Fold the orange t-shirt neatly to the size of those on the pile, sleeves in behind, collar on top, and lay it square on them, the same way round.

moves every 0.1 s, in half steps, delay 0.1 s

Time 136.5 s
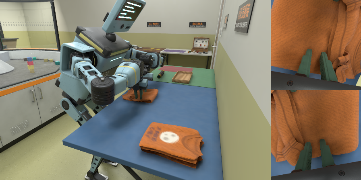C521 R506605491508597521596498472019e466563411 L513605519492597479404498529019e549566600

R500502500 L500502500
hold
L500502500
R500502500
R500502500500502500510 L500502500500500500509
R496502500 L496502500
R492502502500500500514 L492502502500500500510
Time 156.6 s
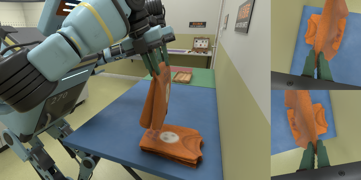C521 R515534375539592508587466465008e445524325 L527534404523591467413535535007e512523489

hold
hold
hold
R502500499
R508500498499500498500 L508500498499500498500
R516500495498500497500 L518500494498500497500
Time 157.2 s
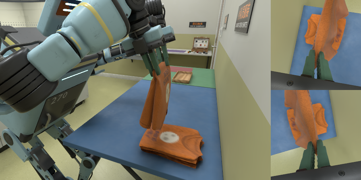C521 R516534374540591508587465465008e446524325 L527534403524591467413535534007e512523489

R527500491497498495500 L527500491499500494500
R536500486498498492500 L535500489498498492500
R546500483497498490500 L542498485497498490500
R550500483496498489500 L548498484496498489500
R553500483496498489500 L550500483496498489500
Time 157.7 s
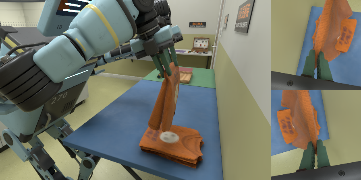C521 R527534371547588506585457468008e448525327 L539534400531588465416543532007e512523486

R552500482496498489500 L551500484496498489500
R552500482495498487500 L550500483495500487500
R552502482495498487500 L550500483495500487500
R552502482495500487500 L550500483495498487500
R552502482495500487500 L553500483495498487500
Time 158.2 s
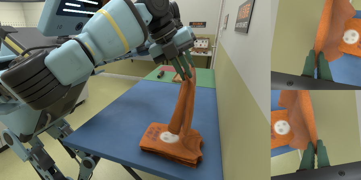C521 R540534366555583504580448471008e451526331 L551534395540583462420552530007e512524483

R555502480494498485500 L555502482494498485500e498500489
R559504478494498485500 L558502480494498485500
R561506478494498482500 L560504479494500482500
R563510477493498481500 L562510480493500481500
R561514478494498482500 L560512479494498482500
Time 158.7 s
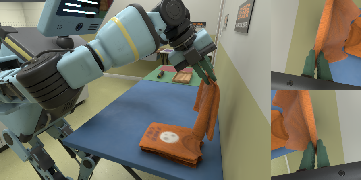C521 R556536361566575501572436475007e455528335 L567536390551575458428564526007e512526479

R556514481494500485500 L555514482494498485500
R542518485495500487500 L542518485495500487500
R529522490497500490500 L529520490496500489500
R513528495499500494500 L513526495
R500534500 L500536500
